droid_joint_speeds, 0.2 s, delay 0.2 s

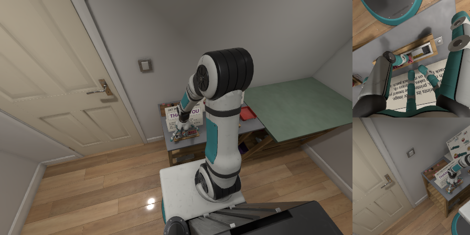R joints -4 21 133 -2 27 -6, 431 21 63, -2 -2 -100, 98 19 -2, 32, tips 0 -23 147, 107 -34 134, 15 21 147, -13 19 147, -107 -34 134. Torso joints 640. Base. Camera 14 170 818, 59 -14 -80, -23 -97 0

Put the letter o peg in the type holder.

[-0.06, -0.14, -0.46, 0.03, 0.61, 1.49, 0.80, 0.000, 0.000, 0.000, 0.004, -0.001, -0.005, 0.000, 0.000, 0.000, 0.000, 0.000, 0.000, -0.004, -0.002, -0.005, 0.000, 0.000, 0.000, 0.00]
